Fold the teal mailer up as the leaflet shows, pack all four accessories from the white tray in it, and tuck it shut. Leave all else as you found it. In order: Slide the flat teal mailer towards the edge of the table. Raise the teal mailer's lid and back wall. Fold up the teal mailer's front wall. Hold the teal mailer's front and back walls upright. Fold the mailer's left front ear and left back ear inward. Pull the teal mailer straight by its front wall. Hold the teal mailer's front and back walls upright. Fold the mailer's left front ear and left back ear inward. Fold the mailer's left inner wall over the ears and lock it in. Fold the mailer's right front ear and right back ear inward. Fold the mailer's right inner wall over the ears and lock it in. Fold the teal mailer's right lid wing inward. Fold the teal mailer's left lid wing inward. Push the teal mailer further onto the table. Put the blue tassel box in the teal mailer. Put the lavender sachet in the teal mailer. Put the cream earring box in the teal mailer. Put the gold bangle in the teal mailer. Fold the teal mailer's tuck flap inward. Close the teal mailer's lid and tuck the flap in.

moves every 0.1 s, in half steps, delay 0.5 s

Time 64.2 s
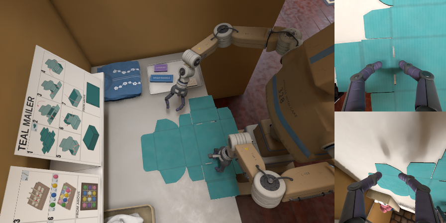C562 R483767392464580453593526474038t500472646i500527647e555697453 L538776314474597497488500599038t500528646i500473647e563683270

R475496489441556449500 L537498551e503488562
R475500489438554441500 L538498552
R475500486435552438500e472492404 L538496555
R477496486439550442500e479492405 L537498551
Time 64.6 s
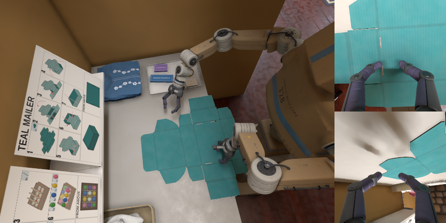C562 R478767390461570441573485434038t500472646i500527647e556704452 L544775324474596497489500599038t500528646i500473647e562681281

R487494496463532466500e490498442 L523498531500502500500
R500494500487512487500 L511496511
hold
hold
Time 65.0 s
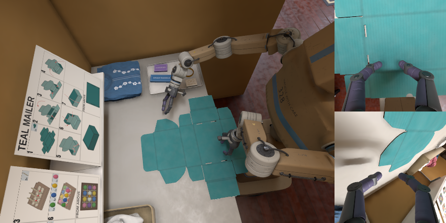C562 R472767388459558429527434430038t500472646i500527647e554709443 L551775335474596497489500599038t500528646i500473647e563679293

hold
hold
R508494497 L500498497
R510492496
